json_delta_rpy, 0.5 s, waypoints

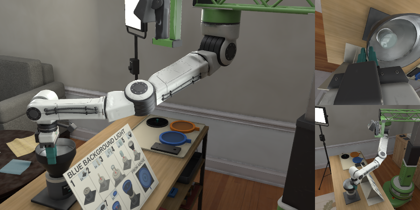R 653 547 1016, 0 0 -100, 77 -64 0, 11. Base. Camera -285 984 1608, 64 -68 -36, -72 -69 1

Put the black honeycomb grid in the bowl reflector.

{"arm": {"position": {"x": 1.9, "y": 0.3, "z": 20.0}, "rotation": {"roll": 0.5, "pitch": -0.3, "yaw": -2.1}, "grip": 0.21}, "base": {"forward": 0.0, "left": 0.1, "turn_left": 0.0}}
